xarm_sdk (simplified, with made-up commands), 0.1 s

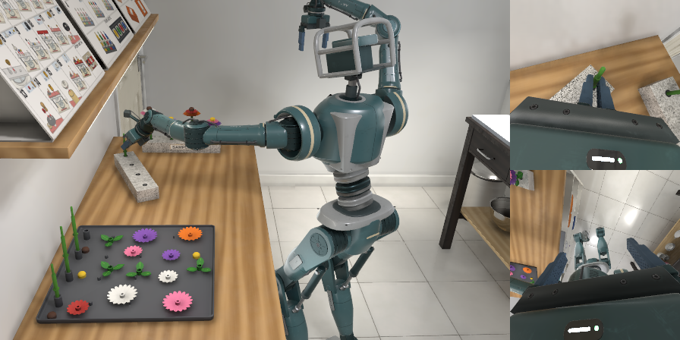R 395 -132 485, 0 0 -100, 0 -100 0, 110. L 665 575 96, 62 36 -70, 49 -87 0, 9. Base. Camera -1088 1168 899, 73 -51 -45, -56 -83 4
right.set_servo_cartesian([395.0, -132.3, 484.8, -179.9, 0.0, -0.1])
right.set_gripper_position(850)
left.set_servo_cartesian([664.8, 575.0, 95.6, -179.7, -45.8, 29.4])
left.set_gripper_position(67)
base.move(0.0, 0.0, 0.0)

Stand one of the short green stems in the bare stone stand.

right.set_servo_cartesian([395.2, -132.4, 484.5, -179.9, 0.0, -0.1])
left.set_servo_cartesian([664.7, 575.0, 94.6, -179.8, -45.8, 29.5])
left.set_gripper_position(198)
base.move(-0.1, 0.0, 0.0)
